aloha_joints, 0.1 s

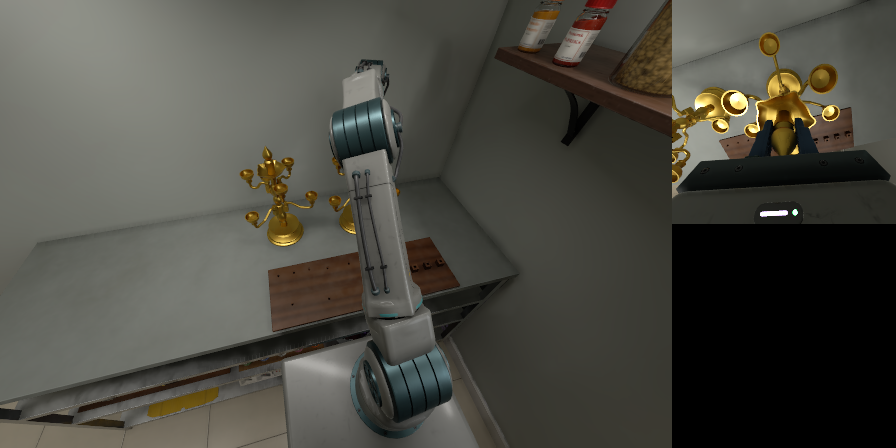R joints -4 43 -31 62 21 81 168, 670 -126 337, 0 0 -100, -19 -98 0, 30. Torso joints 604. Base. Camera 0 131 784, 65 -16 -75, -24 -97 0
[-0.068, 0.744, -0.539, 1.075, 0.365, 1.407, 2.926, 0.27, 0.604, 0.000, 0.000, 0.000]

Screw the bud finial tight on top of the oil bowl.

[-0.067, 0.745, -0.540, 1.077, 0.366, 1.405, 2.932, 0.49, 0.604, 0.000, 0.000, 0.000]
